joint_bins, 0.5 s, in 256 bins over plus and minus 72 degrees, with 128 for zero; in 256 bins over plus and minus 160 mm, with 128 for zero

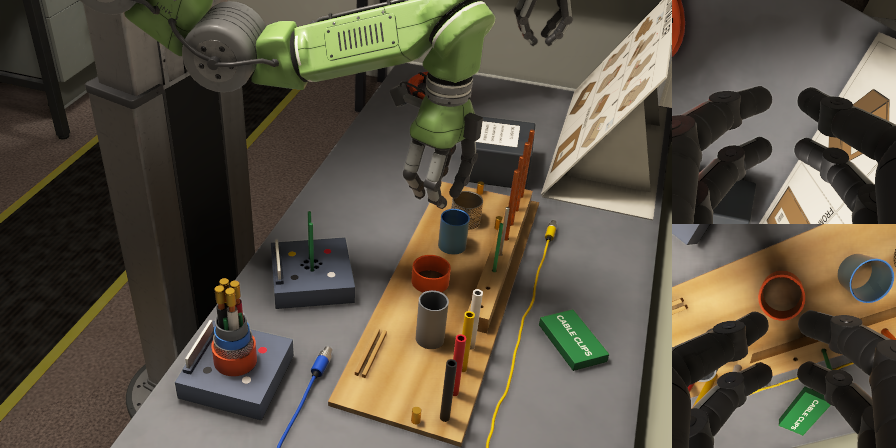R joints -21 -15 57 66 54 -140 -8, 450 -52 979, -1 -1 -100, 13 99 -1, 18, tips 18 -17 146, 18 17 146, -18 16 146, -18 -16 146. L joints 54 37 -27 100 124 143 -75, 354 575 957, 0 -1 -100, 82 58 0, 15, tips 18 16 147, 18 -15 147, -18 -15 147, -18 15 147. Torso joints 846. Base. Camera 841 -903 1626, -44 66 -61, 83 55 0

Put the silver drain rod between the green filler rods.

122 171 108 95 117 145 136 36 128 128 128 128 128 128 128 128 128 128 128 128 128 128 128 129 128 128 128 31 128 128 128 128 128 128 128 128 128 128 128 128 128 128 128 128
